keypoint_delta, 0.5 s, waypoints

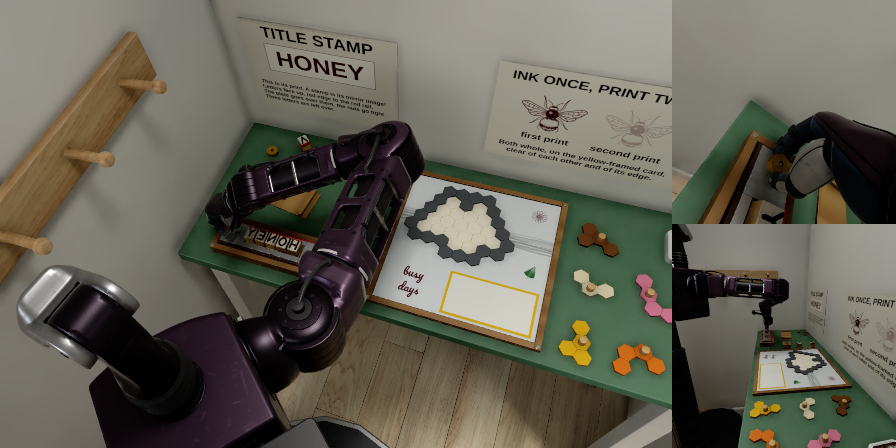R -317 941 611, 0 100 0, -87 0 49, 18, tips 11 24 104, 21 52 105, 5 56 105, -8 34 52, -18 34 47. Base. Camera 980, -9 84 54, 99 10 0

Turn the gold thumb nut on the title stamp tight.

R500499501484500504516500497t506516495i498492498m499489495r500501496l500501496 B500500500
